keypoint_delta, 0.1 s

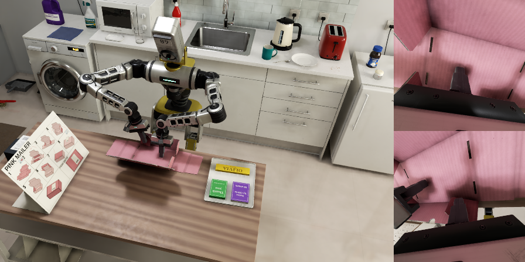R -253 1329 1445, 31 93 -17, -91 35 23, 0. L -152 1357 1361, -5 98 -19, -97 0 25, 0. Base. Camera 1373, 2 65 76, 100 -3 0

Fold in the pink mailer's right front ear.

R505506505507498499499501501 L500513499496500501505500499
